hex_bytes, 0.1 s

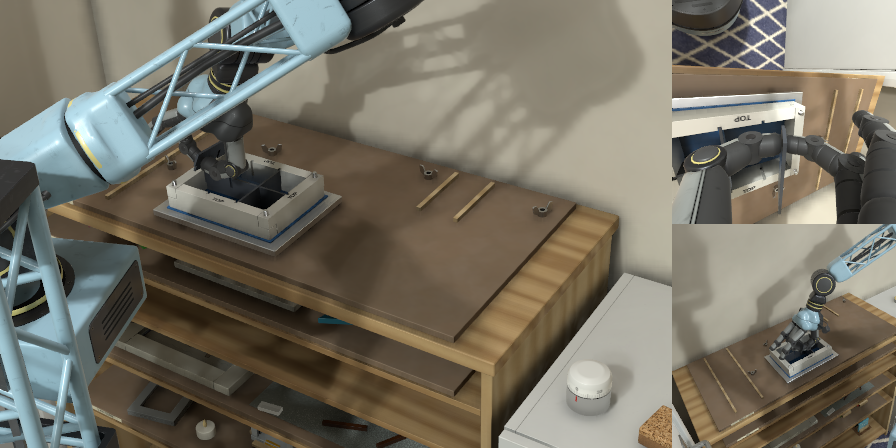R -277 891 1587, -36 90 26, -74 -44 51, 0, tips 0 -13 157, 30 95 176, 0 8 159, -30 103 174. Camera 1010, -3 54 84, 100 6 0

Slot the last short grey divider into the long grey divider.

7A67EF7F891A7FA7EFFF5800800800800800800800800800800800800
